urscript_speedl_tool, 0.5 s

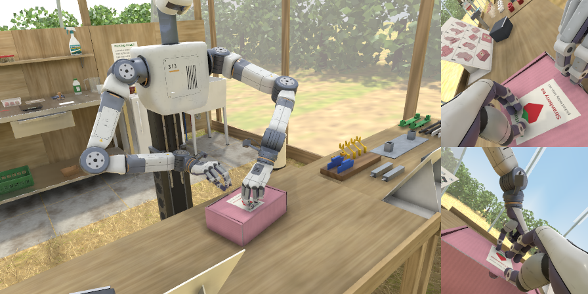R -19 551 1016, 56 69 -46, 52 -73 -45, 15, tips 15 32 124, 23 62 126, 6 62 126, -10 40 66, -22 39 60. L 74 569 926, 0 100 0, 66 0 75, 19, tips 16 -30 124, 24 -64 125, 6 -64 125, -10 -40 66, -21 -39 59. Base. Camera 669, -2 36 93, 100 7 0

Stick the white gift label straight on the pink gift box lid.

speedl(in_tool([-0.028, -0.101, 0.036, -0.26, 0.03, -0.05]), a=5) # right
rq_move(215) # right
set_thumb([0.000, 0.000, 0.000]) # right
set_index([0.000, 0.000, 0.000]) # right
set_middle([0.000, 0.000, 0.000]) # right
set_ring([0.000, 0.000, 0.000]) # right
set_little([0.000, 0.000, 0.000]) # right
speedl(in_tool([0.004, 0.001, 0.000, 0.00, 0.00, 0.00]), a=5) # left
rq_move(194) # left
set_thumb([-0.003, 0.004, -0.001]) # left
set_index([0.000, 0.000, 0.000]) # left
set_middle([0.000, 0.000, 0.000]) # left
set_ring([0.000, 0.000, 0.000]) # left
set_little([0.000, 0.000, 0.000]) # left
set_base([0.000, 0.000, 0.000])
